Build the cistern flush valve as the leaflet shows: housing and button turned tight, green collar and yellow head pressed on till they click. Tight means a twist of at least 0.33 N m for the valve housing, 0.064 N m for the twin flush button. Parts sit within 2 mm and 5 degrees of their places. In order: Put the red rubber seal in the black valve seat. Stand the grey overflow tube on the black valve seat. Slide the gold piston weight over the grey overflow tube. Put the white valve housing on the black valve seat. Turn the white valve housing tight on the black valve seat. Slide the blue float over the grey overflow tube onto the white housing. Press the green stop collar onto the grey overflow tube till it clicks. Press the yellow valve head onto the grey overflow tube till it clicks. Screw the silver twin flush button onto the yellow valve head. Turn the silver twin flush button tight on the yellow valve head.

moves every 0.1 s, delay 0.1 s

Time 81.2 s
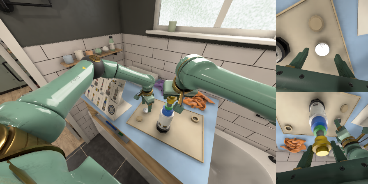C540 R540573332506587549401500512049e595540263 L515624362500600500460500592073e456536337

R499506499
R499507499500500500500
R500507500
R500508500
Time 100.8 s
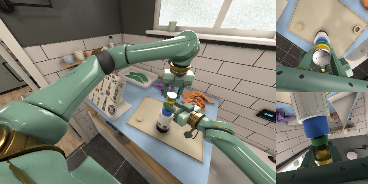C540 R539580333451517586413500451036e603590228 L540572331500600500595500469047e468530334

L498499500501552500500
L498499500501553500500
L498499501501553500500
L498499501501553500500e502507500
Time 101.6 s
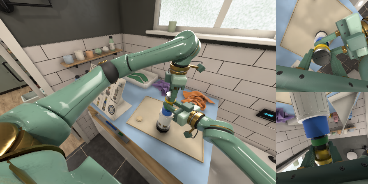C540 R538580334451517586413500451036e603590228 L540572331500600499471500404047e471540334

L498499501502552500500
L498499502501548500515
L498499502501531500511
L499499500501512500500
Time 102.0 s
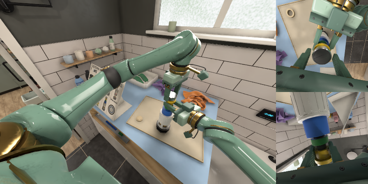C540 R539580334452517586413500451036e603590228 L540571331500600500415500447059e473546333

hold
L500500500500496501500
L500500500500478501500
L500499499500459500500
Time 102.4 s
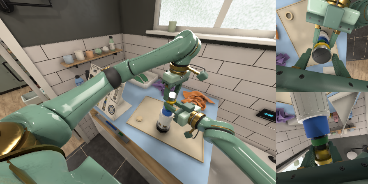C540 R539580333452517586413500451036e604590228 L540572331499600500416500446058e473546333

L500499499500449500500e495487502
L500499499499447500500
L500500500499448500500
L500500500499448500500
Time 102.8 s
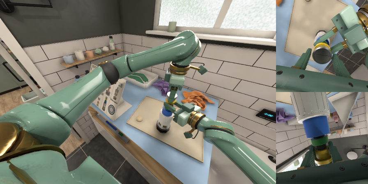C540 R539580334452517586413500451036e604590228 L540572331500600500474500403058e471541334

L500499499499448500500
L500499500500448501500
L500499500500448501500
L501499499499448500500
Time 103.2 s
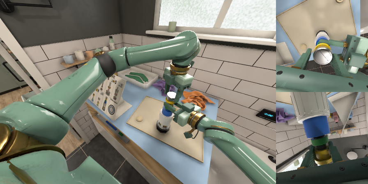C540 R539580333452517586413500451036e604590228 L540572331499600501549501413058e469532334

L500499499499447500500
L500500499499447500500
L500500500500447500500
L500499500500448501500
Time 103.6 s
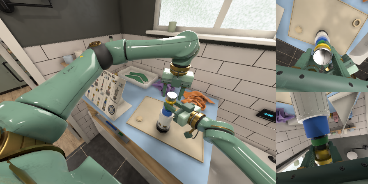C540 R539580334452517586413500451036e604590228 L540572331500600500596500472058e468524334

L500499499499448501500
L500500499499447500500
L500500499499448500500
L500499499499448501500
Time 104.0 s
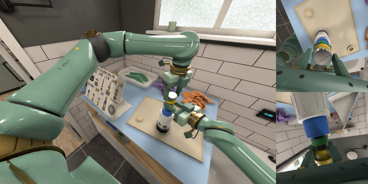C540 R539580334452517586413500451036e604590228 L540572331500600500588500548058e467517332

L500499499499448501500
L500500500500448501500
L500500500500448501500
L500500500499448501500e504479488
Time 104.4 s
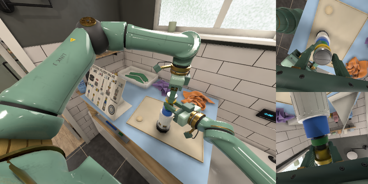C540 R539580334452517586413500451036e604590228 L540572331499600501530500595058e468509329

L500499499499447500500e503484491
L500499499500448500500e500495497
L500500500500447500500e500500500
L499500501499450501500e500500500
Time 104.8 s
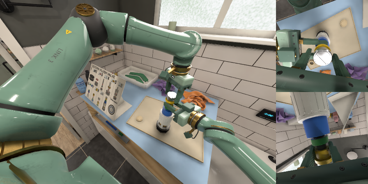C540 R539580333452517586413500451036e604590228 L540571331500600501455499589058e469503325

L500499500499469500500
L500500499500489500500
hold
L500499500500500500460
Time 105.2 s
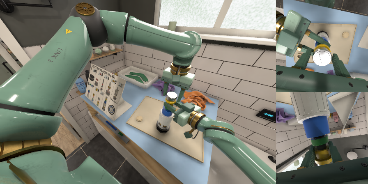C540 R539580333452517586413500451036e604590228 L540572331500600501425499566058e469503325

L500499500500500500460
L500500500500500500460
L500500500500501500490
L500500500500501500490
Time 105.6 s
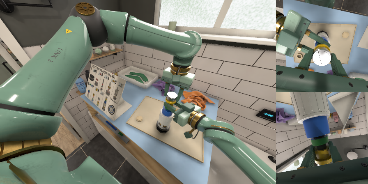C540 R539580333452517586413500451036e604590228 L540572331500600501425499566047e469503325

L500500500500500500490
hold
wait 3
L500500500500522500500
L500500500500543499500
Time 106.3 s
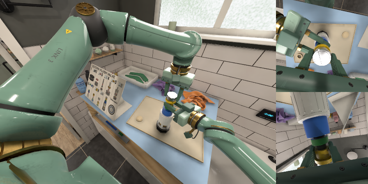C540 R539580333452517586413500451036e604590228 L540572331500600501427499569047e469503325

L499499500500552499500
L500499500500553499500
L500499500500553499500
L500499500501552499500
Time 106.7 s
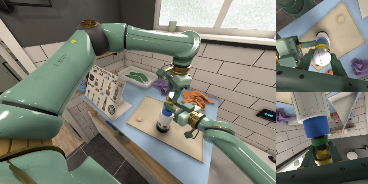C540 R539580333452517586413500451036e604590227 L540572331499600500495500600047e468510329

L500499500501552499500
L500499500500552499500
L500499500500553499500
L499499499500553499500
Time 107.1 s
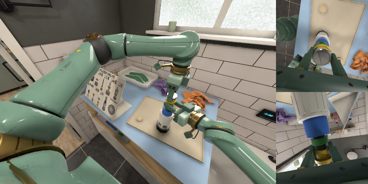C540 R539580333452517586413500451036e604590227 L540572331499600500566500575047e468519332

L499499499500552499500
L499499499501552499500
L499499500501553499500
L499499500500553499500
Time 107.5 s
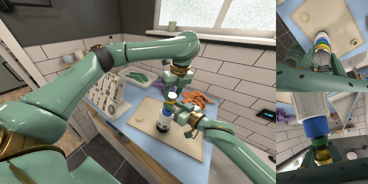C540 R539580333452517586413501451036e604590228 L540572331499600501600501508047e468527334

L499499500500553499500
L499499500501553499500
L499499500501552500500
L499499500501552500500
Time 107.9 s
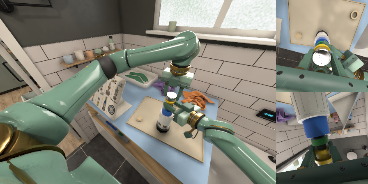C540 R539580333452517586413501451036e603590228 L540572331500600500576500435047e469535334

L498499500501552500500
L498499500501553500500e501505500
L498499500501553500500e498497501
L498499500501553500500
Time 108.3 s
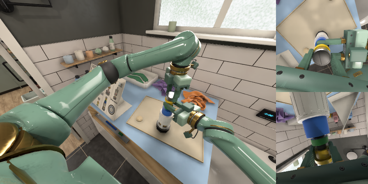C540 R538580334452517586413500451036e603590228 L540572331500600500509500400047e471540334

L498499501501553500500
L498499501501552501500
L498499501501552501500
L498499501501549500514
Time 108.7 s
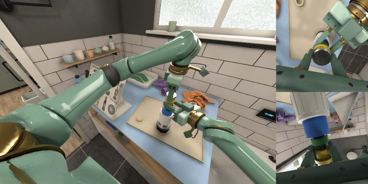C540 R538579334452517586413500451036e603590228 L540572331500600500437500422047e472543334

L498499501501531500510
L498499501501512501500
hold
L500500499500496501500
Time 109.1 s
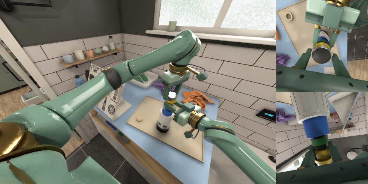C540 R539580333452517586413500451036e604590228 L540571331500600501413500451057e473547333

L500500499499478500500
L500499499499459500500
L500499499499449500500
L500500499499448501500
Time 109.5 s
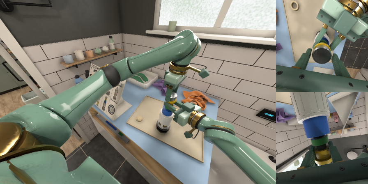C540 R539580333452517586413500451036e604590228 L540571331500600500439500421057e472544334

L500500500500447501500
L500499500500447500500e495484501
L500499499499448500500
L500499499499448500500
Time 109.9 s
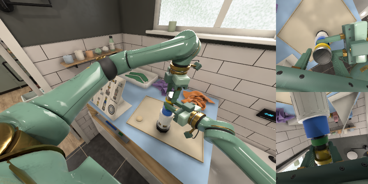C540 R539580333452517586413500451036e604590228 L540572331500600500512501401057e470536334

L500499500500448500500
L500500500500448500500
L500500499499448501500
L500499499499448501500
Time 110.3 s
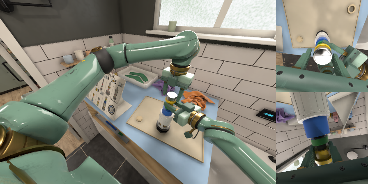C540 R539580333452517586413500451036e604590228 L540572331500600501578501438057e468528334

L501499499499448500500
L500499499500448500500
L500499500500448501500
L500500499499447501500
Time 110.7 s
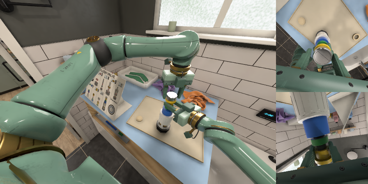C540 R539580333452517586413500451036e604590228 L540572331500600501600500510057e467520333

L500500499499447500500
L500500500499448500500
L500499500499448501500
L500499500499447501500
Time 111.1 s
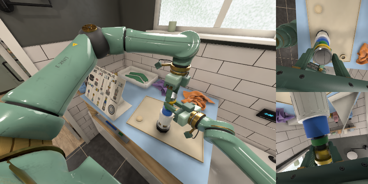C540 R539580333452517586413500451036e604590228 L540572331500600500564500577057e467513330

L500500499500447501500
L500500499500447501500e503479489
L500500499499447500500
L500499500499448500500e501491495
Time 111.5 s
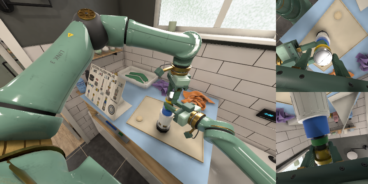C540 R539580333452517586413500451036e604590228 L540572331500600501491499600057e469505326

L499500500499448501500e500499499
L499500500500451501500e499502501
L500499500500469500500
L500499500500488500500
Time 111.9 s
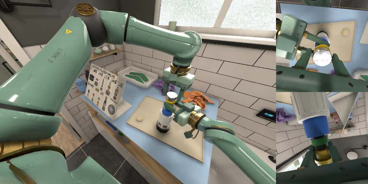C540 R539580333452517586413500451036e604590228 L540572331500600501428499570057e469503325

hold
L500500500500500500460
L500500499500501500460
L500500499500501500460
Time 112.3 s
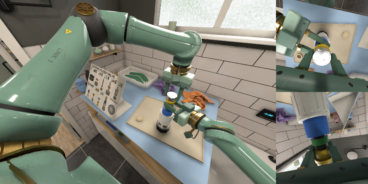C540 R539580333452517586413500451036e604590228 L540572331500600501425499566047e469503325

L500500499500500500490
L500500499500500500490
L500500499500500500490
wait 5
L500500500500522500500
L500500500500543499500
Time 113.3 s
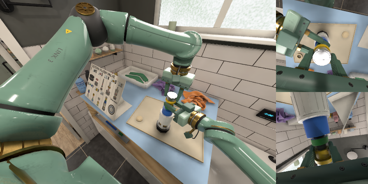C540 R539580333452517586413500451036e604590227 L540572331500600501425499566047e469503325

L499500500500552499500
L499499500500553499500
L500499500500553499500
L500499500500553500500
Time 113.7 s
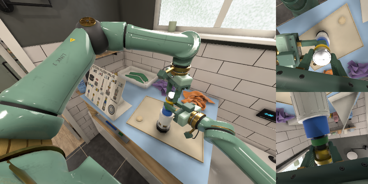C540 R539580333452517586413500451036e604590227 L540572331500600501485499599047e467510329

L500499499500552500500
L499499499500552499500
L499499499500553499500
L499499500500553500500
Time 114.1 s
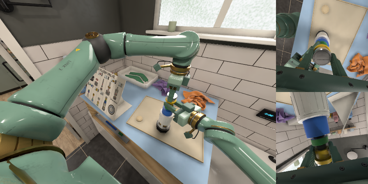C540 R539580333452517586413500451036e604590227 L540572331500600501559500581047e467519332

L500499499501553500500
L499499499501553500500
L499499499500552500500
L499499500500552500500
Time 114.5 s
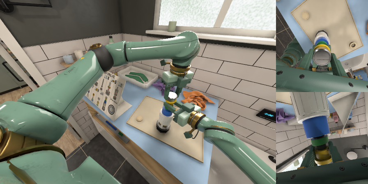C540 R539580333451517586413500451036e603590227 L540572331500600501599500516047e468527334

L499499500501553500500
L498499500501553500500
L498499500501553500500
L498499500501552500500
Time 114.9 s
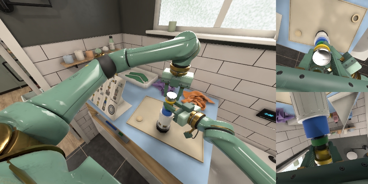C540 R538580333451517586413500451036e603590228 L540572331500600500582500443047e469535334

L498499500501553500500e504511499
L498499500501553500500e503506499
L498499501501553500500e501500500
L498499501501550500500
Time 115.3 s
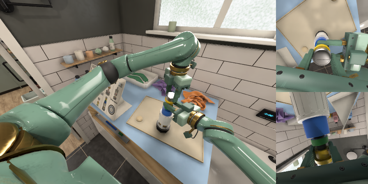C540 R538580334451517586413500451036e603590228 L540573331500600500518500402047e471541334

L498499501501535500500e501499500
L499499501501519500500e497492501
L498499501501512501500
L498498501501510501500
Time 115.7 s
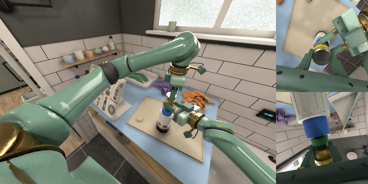C540 R538580334452517586413500451036e603590228 L540572331500600499466500406047e471540334

L498498501501508501500
L498498501501505500500
L498498500501503500500
L498498501501503501500
